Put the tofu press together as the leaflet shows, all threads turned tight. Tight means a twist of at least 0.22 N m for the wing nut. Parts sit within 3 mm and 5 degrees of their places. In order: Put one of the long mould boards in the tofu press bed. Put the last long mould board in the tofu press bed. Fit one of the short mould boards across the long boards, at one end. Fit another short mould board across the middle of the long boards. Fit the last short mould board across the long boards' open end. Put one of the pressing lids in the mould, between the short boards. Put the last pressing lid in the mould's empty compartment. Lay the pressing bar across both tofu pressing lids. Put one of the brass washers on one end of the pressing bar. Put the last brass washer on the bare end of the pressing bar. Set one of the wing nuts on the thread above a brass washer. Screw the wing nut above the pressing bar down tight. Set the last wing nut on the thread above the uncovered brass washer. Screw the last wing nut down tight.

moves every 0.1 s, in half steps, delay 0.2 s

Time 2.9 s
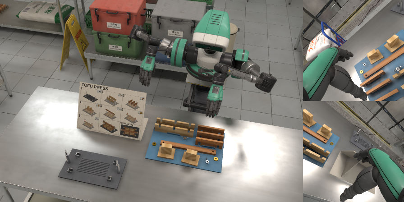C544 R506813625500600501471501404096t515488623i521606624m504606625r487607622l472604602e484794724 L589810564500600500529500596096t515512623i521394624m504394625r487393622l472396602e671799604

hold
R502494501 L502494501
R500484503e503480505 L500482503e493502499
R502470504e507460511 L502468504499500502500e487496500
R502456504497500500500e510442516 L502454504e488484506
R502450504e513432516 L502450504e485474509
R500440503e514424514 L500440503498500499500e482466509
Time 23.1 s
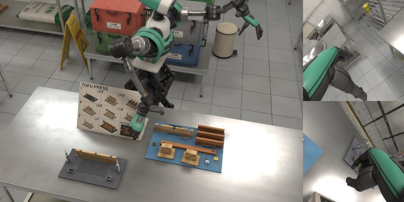C544 R492856554469595505479498402013t515527624i515567625m506543574r490540566l478539559e470738593 L656767676500600500406500534096t515512623i521394624m504394625r487393622l472396602e611770749

R602498546
R603498547
R603498547501500498500
R603500545
R602502546500502497500
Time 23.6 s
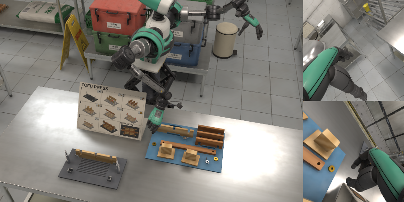C544 R516856565471595505479499402014t515526624i515567625m506543574r490540566l479539559e473752586 L656767677500600500406500534096t515512623i521394624m504394625r487393622l472396602e611770749

R600506545t500499500i499501500
R596512544501500496500
R585518538
R561526526
R536532516
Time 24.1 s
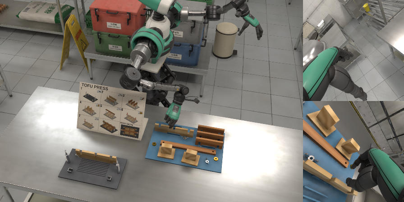C544 R541859576473596506479500402015t515525624i515568625m506543574r490540566l479539559e482780580 L656767676500600500406500534096t515512623i521394624m504394625r487393622l472396602e611770749

R515524507
hold
hold
hold
R497512500
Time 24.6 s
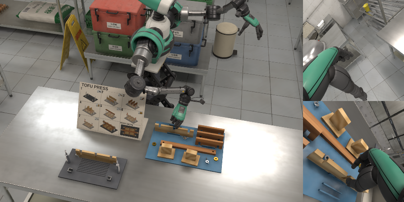C544 R546864578473596506479500402015t515525624i515568625m506543574r490540566l479539559e486789580 L656767676500600500406500534096t515512623i521394624m504394625r487393622l472396602e611770749

R496526502
R497532503501502498500
R500530500t500503500i500497500
R500528500t500506500i500495500
R499524502i500495500
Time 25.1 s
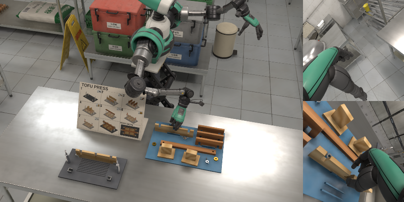C544 R545870578473596507478501402013t515527624i515567626m506543574r490540566l479539559e487791581 L656767676500600500406500534096t515512623i521394624m504394625r487393622l472396602e611770749

R500514500t500505500i500494500
R500506500t500505500i501494500
Rt500504500i501494500
Rt500505500i501494500
Rt500501499i500498499
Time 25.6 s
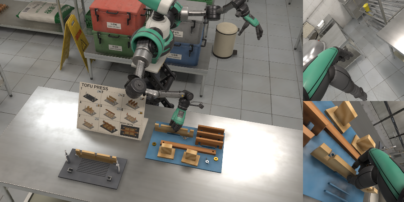C544 R545873578473596507478501402002t515534625i516559626m506543574r490540566l479539559e487793581 L656767676500600500406500534096t515512623i521394624m504394625r487393622l472396602e611770749

Rt501506498i501494498m500500499r500500499
Rt501510496i501490496m500500497r500500497l500500497
Rt501511497l501500497
R500496500i502490497m500500497r500500497
R500480500m500500497r500500497l501501498
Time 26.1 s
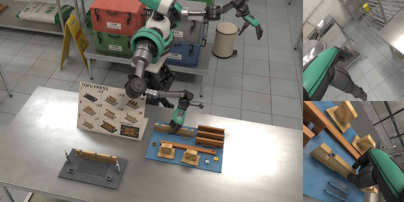C544 R545873578473596507478501402000t515535624i516557625m506543572r490540563l479539557e487793581 L656767676500600500406500534096t515512623i521394624m504394625r487393622l472396602e611770749

R498458499m500500497l500500498
R497436495m500500497r500500497l500500498
R492422488m500500497l500500498
R477414471499498502500m500500497r500501497l500501498
R464416453
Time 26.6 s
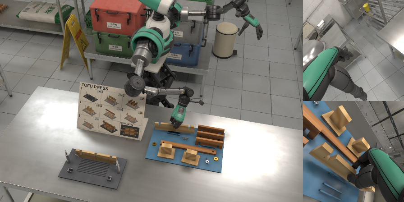C544 R544859576474596507478501402000t515535624i517557626m506544567r491540559l479540553e485786580 L656767676500600500406500534096t515512623i521394624m504394625r487393622l472396602e611770749

R452432433500500503500m500500497l500501498
R440452421r499501499
R433470415
R427480415m500501498r499501499l500501499
R422486419499500502500
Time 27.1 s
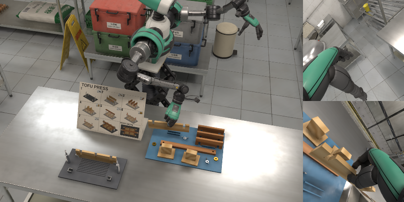C544 R532846560473596506479500402000t515535624i517557626m506544564r490542557l478541551e475758583 L656767676500600500406500534096t515512623i521394624m504394625r487393622l472396602e611770749

R416486422
R413486427
R409486431499500502500
R405486436
R403486442
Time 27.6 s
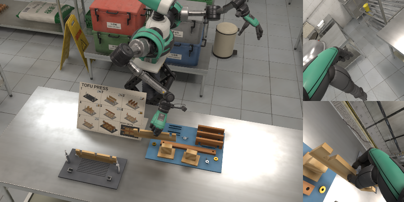C544 R508842539472596506479500402001t515535624i517557626m506545562r490542556l478542551e469742591 L656767676500600500406500534096t515512623i521394624m504394625r487393622l472396602e611770749

R399486447499500502500
R398486451
R397486453499500502500
R396486454
R394486456500500503500
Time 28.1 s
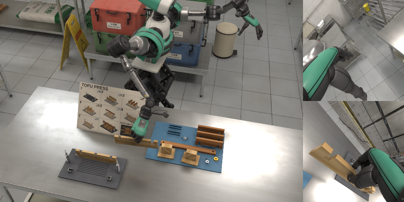C544 R484839526471596505479499402001t515535624i517557626m506545562r490542556l478542551e465735598 L656767676500600500406500534096t515512623i521394624m504394625r487393622l472396602e611770749

R396486457
R394486456499500502500
R394486456
R396486454499500502500
R396490454
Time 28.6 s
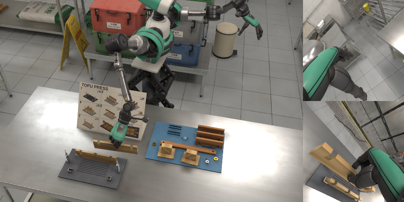C544 R457835515470595505479499402001t515535624i517557626m506545562r490542556l478542551e462735600 L656767676500600500406500534096t515512623i521394624m504394625r487393622l472396602e611770749

R400500452
R404518453499500502500
R419548457
R438578465
R463594475
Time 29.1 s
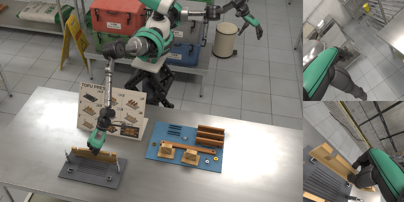C544 R432838503469595505479498402001t515535624i517557626m506545562r490542556l478542551e459746596 L656767676500600500406500534096t515512623i521394624m504394625r487393622l472396602e611770749

R480594486
R494580495
R500560500t502510497i501490496r500501500
R502532501
R500512500
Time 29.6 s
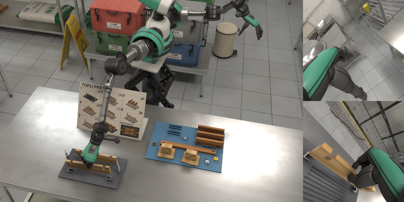C544 R426859500469595504479498402001t515535624i516557626m506545562r490542556l478542551e463764588 L656767676500600500406500534096t515512623i521394624m504394625r487393622l472396602e611770749

hold
hold
R499510502
R499520502503498500500
R498522499
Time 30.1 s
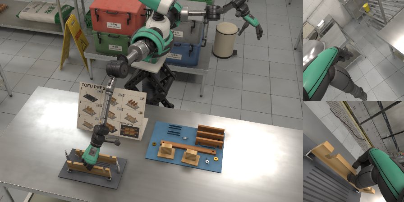C544 R426862500469595504479498402001t516535624i516557625m506545562r490543556l478542551e464765587 L656767676500600500406500534096t515512623i521394624m504394625r487393622l472396602e611770749

R497514497
R494508501
R493504502
R496504502
R500508503500500503500
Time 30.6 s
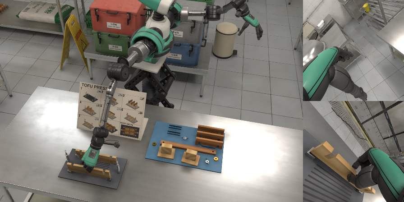C544 R425865500469595505480498402001t516535624i516557625m506545562r490543556l478542551e464769586 L656767676500600500406500534096t515512623i521394624m504394625r487393622l472396602e611770749

R502510501501500506500
R503514500502500507500
R503518500
R502524501
R500516500
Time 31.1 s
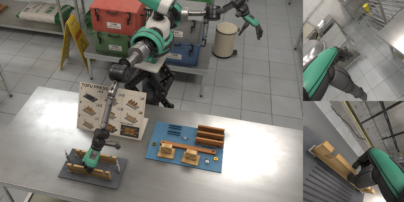C544 R425868500466594506480499402001t516535624i516557625m506545562r490543556l478542551e467772585 L656767676500600500406500534096t515512623i521394624m504394625r487393622l472396602e611770749

hold
hold
hold
Rt501507498i501493498
Rt500502499i500498499
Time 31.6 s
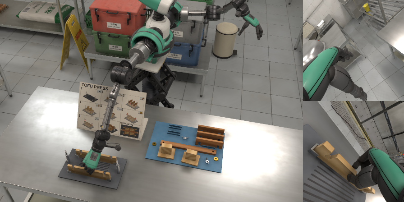C544 R425869500465594505480498402001t516535624i516557625m506545562r490543556l478542551e468774584 L656767677500600500406500534096t515512623i521394624m504394625r487393622l472396602e611770749

R502500501t500499500i500501500
R502496501t500499500i500501500
R500476500t500498500i500501500
R502450501t501498500i500502500
R508424506t500495500i499506500m500500502r500499501l500499501
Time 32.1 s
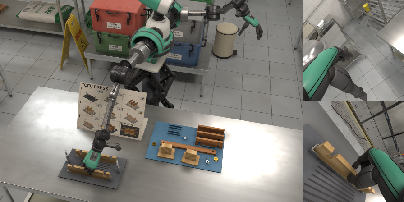C544 R426868500465594506480499402004t515533624i516559626m506545562r490543556l478542551e467772585 L656767676500600501406500534096t515512623i521394624m504394625r487393622l472396602e611770749

R524412512r500497503
R551416523500500500500m500500505r500498506l501498505
R576430533500500503500m500499508r500500505l501499503
R595452541r500500503l501499505e495428529
R604470546500500503500m500501504r500500502l500499504
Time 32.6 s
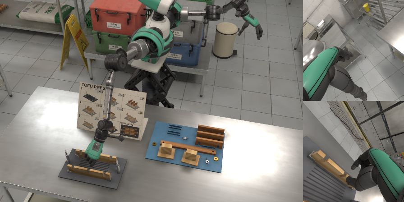C544 R434849504465593506480498402011t515528624i515566626m506544568r490540561l478540555e462752591 L656767677500600500406500534096t515512623i521394624m504394625r487393622l472396602e611770749

R606486550m500500502r500500502l500499504
R605496551502500501500t500499500m500500502r500500502
R605502551r500500502
R606506550503502503500m500500502r500500502
R606506550
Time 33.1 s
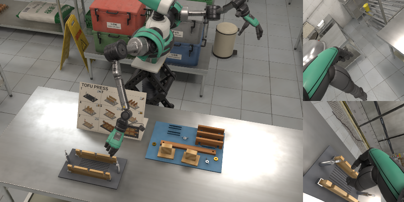C544 R461845516463593506480498402012t515528624i515566626m506544573r490540565l478539559e462742595 L656767677500600500406500534096t515512623i521394624m504394625r487393622l472396602e611770749

R606508550503500503500i500501500
R605508549
R605508549502500501500
R605506549500500503500
R605506549502500504500
